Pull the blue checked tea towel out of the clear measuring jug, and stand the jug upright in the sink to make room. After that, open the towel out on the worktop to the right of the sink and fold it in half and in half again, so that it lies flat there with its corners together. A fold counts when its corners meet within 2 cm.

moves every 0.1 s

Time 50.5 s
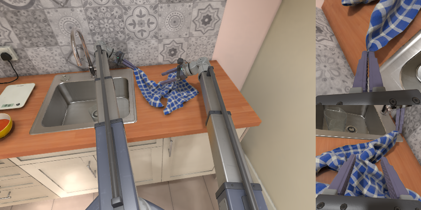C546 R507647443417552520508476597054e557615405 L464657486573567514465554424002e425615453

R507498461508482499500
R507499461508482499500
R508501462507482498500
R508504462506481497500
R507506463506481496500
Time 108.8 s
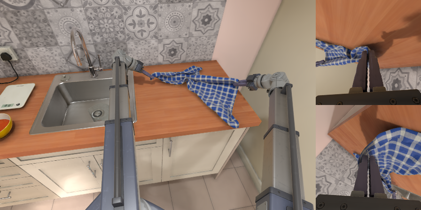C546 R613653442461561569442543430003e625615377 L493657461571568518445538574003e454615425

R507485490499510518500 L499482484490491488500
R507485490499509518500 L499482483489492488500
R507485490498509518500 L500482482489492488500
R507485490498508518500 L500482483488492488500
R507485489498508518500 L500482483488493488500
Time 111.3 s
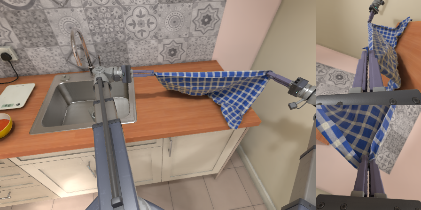C546 R631615413440500580466410474003e652614344 L497615413600500506503586449003e442614386

R507482484495498519500 L506481475483502491500
R507481484495497520500 L506481474483503491500
R508481484495497520500 L506481474483504492500
R508481483495497519500 L506482475483504492500
R508481483495496519500 L507482475483504492500
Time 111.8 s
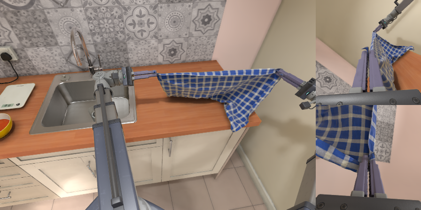C546 R634606405438486577500402482003e656615338 L500606401599486503511566426003e446615376

R508482484495496519500 L507482474484505492500
R508482484495495519500 L507482474484506492500
R508482483495495518500 L507482475483506493500
R508482483495494518500 L507483475483506493500
R508483484495493518500 L507483474484507493500
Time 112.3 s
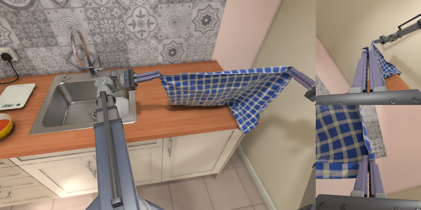C546 R638598397437474573532405494003e659615333 L504599388597474499510540409003e450615366

R508485485495494518500 L507485476485508493500
R506490490497496512500 L504490485490505495500
L501495494496502498500
hold
hold
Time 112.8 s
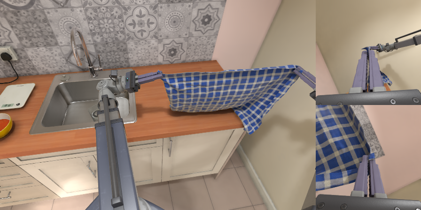C546 R640595394438468571545411499003e661615331 L505595383595468497506528404003e453615361

hold
R504493493498497507500 L503493490494504498500
R508488487495494514500 L507488480487508496500
R510485484494492517500 L509485475484510495500
R509486485494491516500 L509486476484511495500
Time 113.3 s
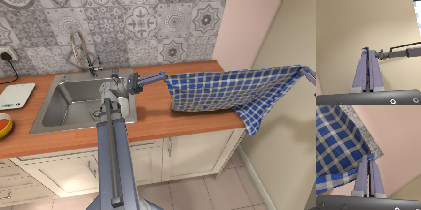C546 R643591389438462568559420509003e663615329 L508591376592462492497512401003e457615357

R509487486494490515500 L508487478485512496500
R509487486494490515500 L508488479485513497500
R509488486494490514500 L508488479485513497500
R508488487494490514500 L508488480486514497500
R508489488494489513500 L509489481486514498500
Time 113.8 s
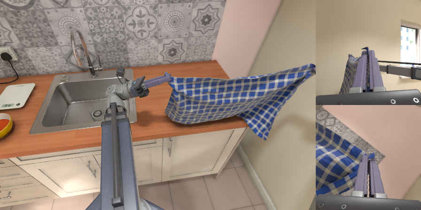C546 R647586383437454563573437527003e667615327 L512586366587454484476489404003e463615352

R508490488494489512500 L508490482486514499500
R508490488494489512500 L508491482486514499500
R508490489494489512500 L508490482487515499500
R508491489494488511500 L507491483487515499500
R507492490494489511500 L507492484488515500500
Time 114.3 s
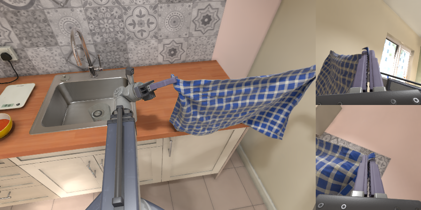C546 R651581377435447554576459550003e672615327 L517581357580446473450465420003e469615349

R506493491494491509500 L506493487490512500500
R504494493496493506500 L504494490493509500500
R502496496498496503500 L502496494496505500500
hold
hold
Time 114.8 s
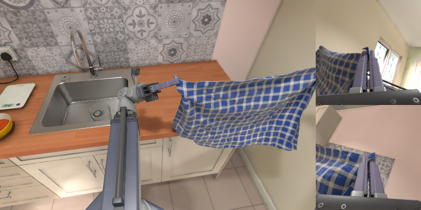C546 R653580375435444552574468559003e674615326 L518580353577444470442459430003e473615347

R500498500500500500500 L499499500
hold
hold
hold
L499499500
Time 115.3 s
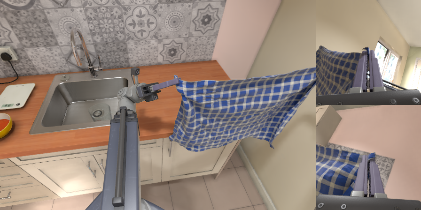C546 R653580375435444552574468559003e674615326 L518580354577444470442459430003e472615348

hold
L499499500
hold
hold
hold
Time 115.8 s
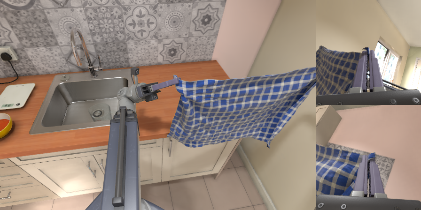C546 R653580375435444552574468558003e674615326 L518580354577444470442459430003e472615348

hold
hold
hold
hold
hold
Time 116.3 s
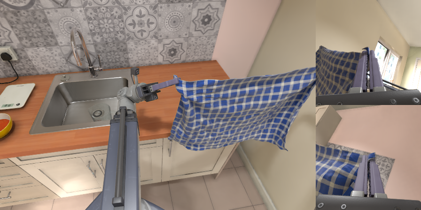C546 R653580375435444552574468558003e674615326 L518580354577444470442459430003e472615348

hold
hold
hold
hold
hold
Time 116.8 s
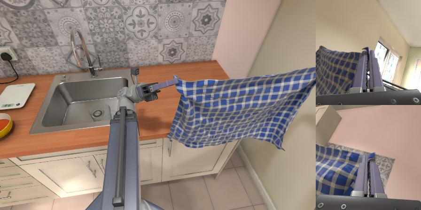C546 R653580375435444552574468558003e674615326 L518580354577444470442459430003e472615348

hold
hold
hold
hold
hold
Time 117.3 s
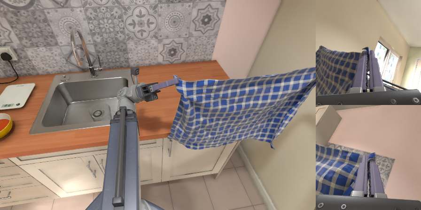C546 R653580375435444552574468558003e674615326 L518580354577444470442459430003e472615348

hold
hold
hold
hold
hold
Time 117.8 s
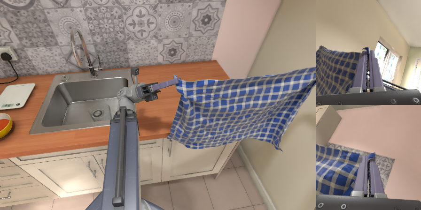C546 R653580375435444552574468558003e674615326 L518580354577444470442459430003e472615348

hold
hold
hold
hold
hold
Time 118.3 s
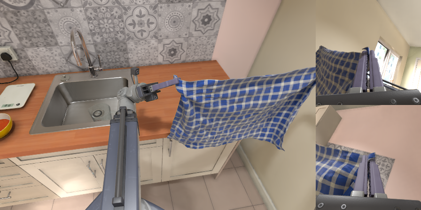C546 R653580375435444552574468558003e674615326 L518580354577444470442459430003e472615348

hold
hold
hold
hold
hold
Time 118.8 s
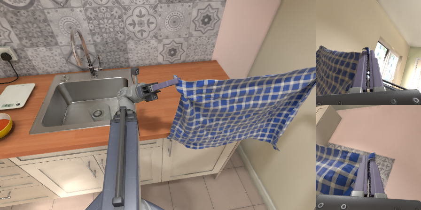C546 R653580375435444552574468558003e674615326 L518580354577444470442459430003e472615348

hold
hold
R502503500500504497500 L501503500501499502500
R503507501500508494500 L502507501503497504500
R505512501500511490500 L504512502505495506500
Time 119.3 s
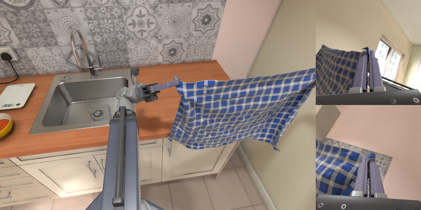C546 R654582375436447556577464553003e674615325 L519582354580447470446459427003e472615348

R506517502499513488500 L505517502507494508500
R507521503497514486500 L507521503508493510500
R508525504496513485500 L507524503508493511500
R509527504495512484500 L507527503508494513500
R509529503493511484500 L507529503507495514500
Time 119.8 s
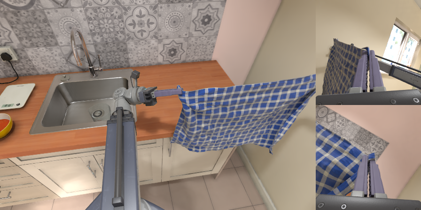C546 R657594377439467572575447539003e675615317 L522594356591467474462461416003e469615347

R507532503492511484500 L506532503507496515500
R506535502491509485500 L505535502507497515500
R506538501489508485500 L503538501507498517500
R505540501488507485500 L502540500506499517500
R503540500488506484500 L500539500504499518500
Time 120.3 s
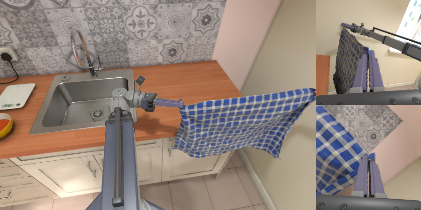C546 R660610378445493583566436539003e674615311 L524610357597493476475462411003e468615347

R501539500488505484500 L498539499503500518500
R499539499488505483500 L496538499502501518500
R498538499488505483500 L495537499501501518500
R497537499489504483500 L493535499500501518500
R496536500489503483500 L492535498500501518500
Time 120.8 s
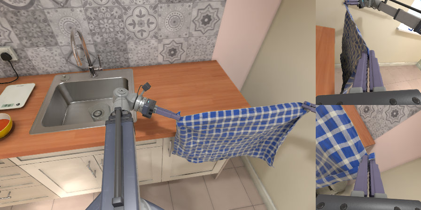C546 R659630378454524585550427547003e668615309 L523629357594522476487459410003e468615347

R495535499489503482500 L491533498499501517500
R495534499489503482500 L492531498499501517500
R495532499489502482500 L492528498498502516500
R495531499489501482500 L491527499498502516500
R495528499490500482500 L491524499498501515500
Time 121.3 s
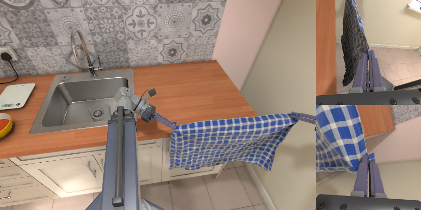C546 R656648377469553579526425561003e657615311 L519645356583549473498454411003e470615348

R495526499490500481500 L492522498498501514500
R495525499490499481500 L492520498497501514500
R495523499490499482500 L492519498497500513500
R496522499489498482500 L492518498498500512500
R496521499489497483500 L492517498498500512500
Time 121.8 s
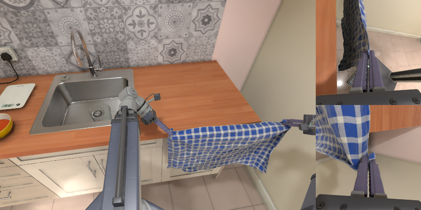C546 R653660376486573567502433574003e645615316 L516655355570565470508452413003e473615348

R495519499488497483500 L492516498498500512500
R495517499488497484500 L493514499498500511500
R496513499490497487500 L494511499499500509500
R498509499492496490500 L495508499499500507500
R500505500495490489500 L497505499
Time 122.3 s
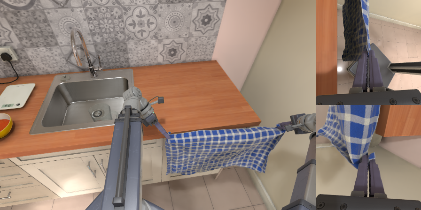C546 R650668376500585553483447583003e635615323 L513661354560574469515451414003e477615349

R500501500498482486500 L498502499500500502500
R501499500500470480500
R501498500500461475500
R502499501500457473500
R502499501499455471500
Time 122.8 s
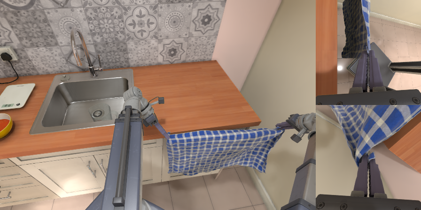C546 R650668376500585553423466554003e634615323 L513661354559574469516452414003e477615349

R502499501500455471500
R502499500500455471500
R502499500500455471500
R502499500500455471500
R502499501500455471500
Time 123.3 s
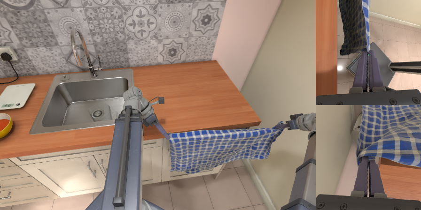C546 R650668376500585553403513480003e634615323 L513661354559574469516452414002e477615349

R502499501500455471500
R502499501500456472500
R499499500499455472500
R499499500500465478500
R499499500500482489500
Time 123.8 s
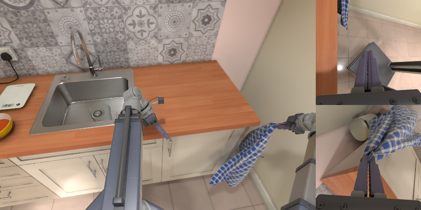C546 R651668376501585553450546427003e634615324 L513661354559574469516452414000e477615349

hold
R500499500500499500500
hold
hold
hold
